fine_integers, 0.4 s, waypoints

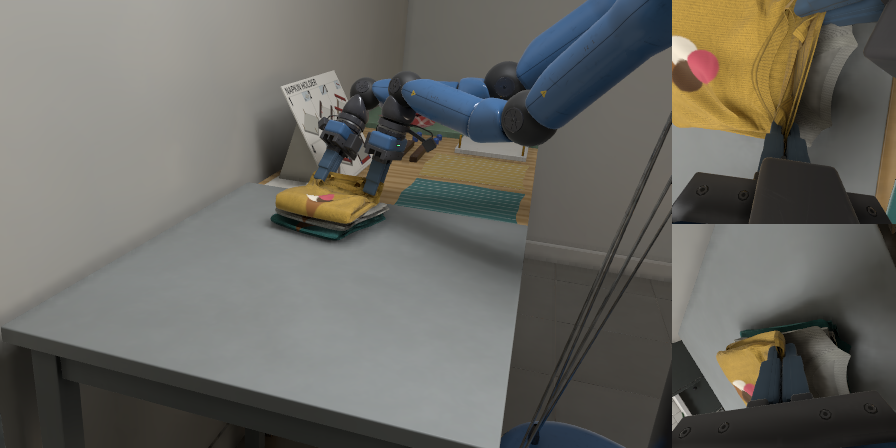R 710 -107 74, 24 55 -80, -31 -74 -60, 6. L 584 -74 75, 21 16 -96, -21 -96 -21, 8. Base. Camera 264 1238 480, 27 -90 -34, -95 -31 6
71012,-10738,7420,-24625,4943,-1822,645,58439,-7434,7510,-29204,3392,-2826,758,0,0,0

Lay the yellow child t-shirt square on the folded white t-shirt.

70666,-12147,7050,-24601,5184,-2049,424,58180,-8434,7205,-28467,3868,-2927,428,6,-17,-5
